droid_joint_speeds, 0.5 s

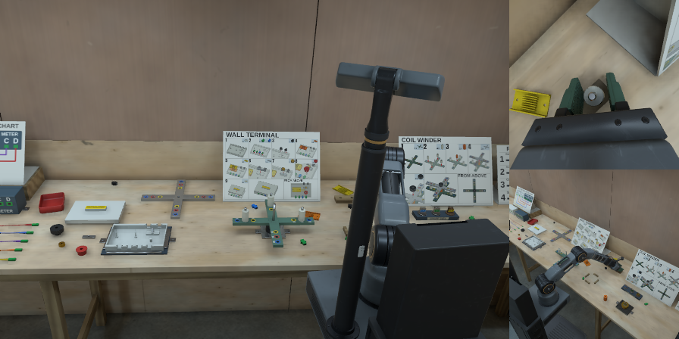R joints 18 59 74 -86 17 -78, 696 -261 45, 56 -49 -67, -66 -75 0, 38. Torso joints 499. Base. Camera -862 573 978, 88 -16 -45, -17 -99 4

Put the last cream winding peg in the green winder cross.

[0.00, 0.01, -0.01, 0.01, 0.00, -0.01, 0.85, 0.000, 0.000, 0.000, 0.000]
